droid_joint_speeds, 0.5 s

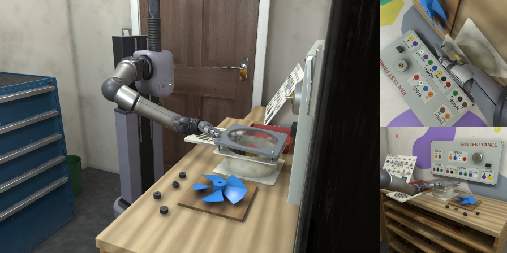R joints 82 55 69 97 -49 53 134, 642 -204 160, 67 8 74, 74 6 -67, 29, tips 58 73 73, 28 111 90, 4 119 95, -18 112 91. Torso joints 696. Base. Camera 1207 -969 463, -65 69 -33, 73 69 0

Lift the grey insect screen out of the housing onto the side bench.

[0.01, 0.06, 0.10, 0.08, 0.07, -0.08, -0.11, 0.66, 0.000, 0.000, 0.000, -0.001, -0.004, 0.002, 0.000, 0.000, 0.000, 0.000, 0.000, 0.000, 0.001, 0.000, 0.000, 0.000]
